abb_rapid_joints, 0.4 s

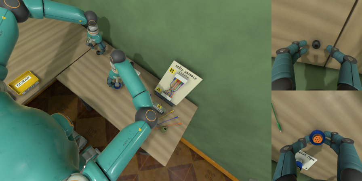R joints 100 27 -65 79 -98 100 118, 498 14 53, -8 -6 -99, -70 72 1, 35, tips 0 -26 145, 12 26 146, -12 26 146. L joints 116 64 -108 76 -69 68 136, 594 295 50, 0 0 -100, -27 96 0, 54, tips 0 36 146, 12 -35 147, -12 -35 147. Torso joints 416. Camera 235 -237 794, 38 18 -91, 65 -75 12
T_ROB_R: MoveAbsJ [99.9,27.1,-64.9,79.2,-97.8,99.9,117.7], vmax, fine, tool0;
T_ROB_R: g_MoveTo 34.7;
T_ROB_R: Set_thumb [0.0,-26.0,145.1];
T_ROB_R: Set_index [11.5,26.0,146.4];
T_ROB_R: Set_middle [-11.5,25.6,146.3];
T_ROB_L: MoveAbsJ [116.2,64.2,-108.0,76.4,-69.0,68.1,136.0], vmax, fine, tool0;
T_ROB_L: g_MoveTo 53.8;
T_ROB_L: Set_thumb [0.0,35.8,145.6];
T_ROB_L: Set_index [11.5,-35.0,147.1];
T_ROB_L: Set_middle [-11.5,-35.1,146.9];
Set_torso [415.6];

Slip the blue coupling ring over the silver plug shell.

T_ROB_R: MoveAbsJ [98.1,30.1,-64.2,85.6,-100.4,96.4,120.2], vmax, fine, tool0;
T_ROB_R: g_MoveTo 19.9;
T_ROB_R: Set_thumb [0.0,-10.9,140.8];
T_ROB_R: Set_index [11.5,13.9,143.4];
T_ROB_R: Set_middle [-11.5,13.6,143.3];
T_ROB_L: g_MoveTo 53.9;
T_ROB_L: Set_thumb [0.0,35.7,145.6];
T_ROB_L: Set_index [11.5,-35.1,147.0];
T_ROB_L: Set_middle [-11.5,-35.2,146.8];
